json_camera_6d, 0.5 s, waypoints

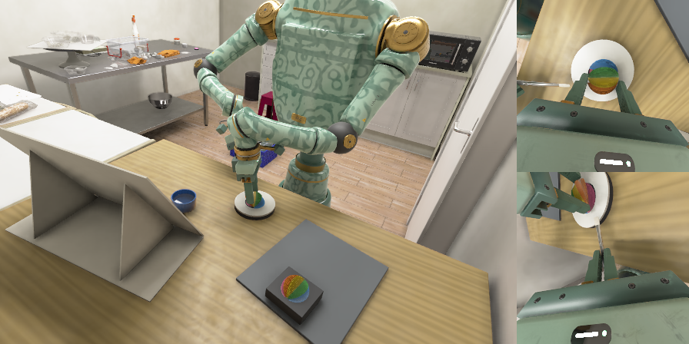R -20 -20 950, 31 95 -4, -85 30 44, 6. L -18 62 843, 8 87 48, -18 49 -86, 52. Base. Camera 554, 7 -84 -54
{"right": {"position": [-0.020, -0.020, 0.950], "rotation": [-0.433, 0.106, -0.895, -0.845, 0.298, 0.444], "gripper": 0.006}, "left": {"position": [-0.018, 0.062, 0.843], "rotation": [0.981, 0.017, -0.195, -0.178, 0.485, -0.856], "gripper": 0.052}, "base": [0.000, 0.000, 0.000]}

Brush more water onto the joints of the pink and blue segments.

{"right": {"position": [-0.080, -0.058, 0.960], "rotation": [-0.570, 0.161, -0.806, -0.821, -0.119, 0.558], "gripper": 0.000}, "left": {"position": [-0.017, 0.064, 0.846], "rotation": [0.966, 0.032, -0.255, -0.241, 0.453, -0.858], "gripper": 0.051}, "base": [0.000, 0.000, 0.000]}
